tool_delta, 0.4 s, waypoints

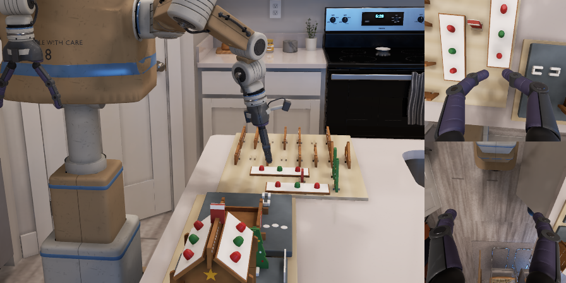R -440 314 1310, 0 100 0, 99 0 -13, 126, tips 0 -74 146, 0 74 147. L 140 501 1440, 22 98 0, -1 1 -100, 21, tips 0 19 146, 0 -18 146. Base. Camera 604, -1 30 95, 100 2 0

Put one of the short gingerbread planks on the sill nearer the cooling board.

R500500500500500500500 L543416513514496437501t500501500i500499500 B500500500
